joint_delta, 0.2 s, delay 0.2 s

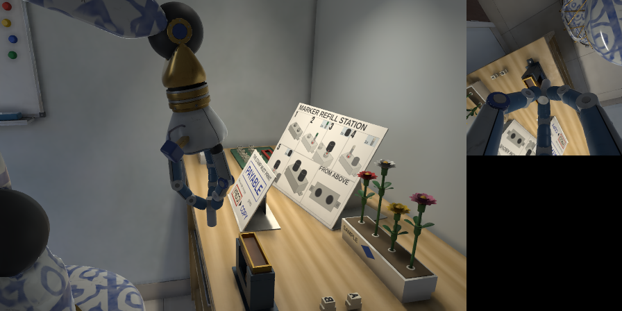R joints 17 -19 18 130 6 59 -119, 342 22 247, 16 -1 -99, -45 89 -9, 10, tips 0 -14 146, 11 6 146, -12 6 146. Torso joints 493. Base. Camera 208 -476 488, 31 90 -31, 94 -33 0

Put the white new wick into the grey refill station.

R500501500499500500500490t500509496i492494495m510492494 B497541443
